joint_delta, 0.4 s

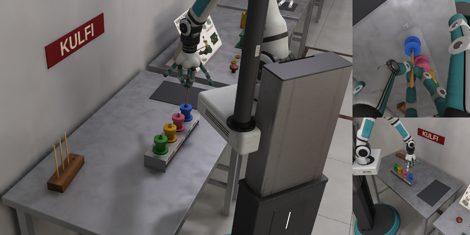R joints -14 19 129 -1 32 -125, 453 95 229, 1 -1 -100, -77 64 -2, 2, tips 0 -9 146, 94 -31 143, 6 8 147, -5 6 147, -102 -33 139. Torso joints 811. Base. Camera -965 883 1123, 74 -39 -55, -44 -90 4

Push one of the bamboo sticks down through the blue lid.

R490598504462388546498t500500500i500500500m499500500r500500500l501500500 B500500500
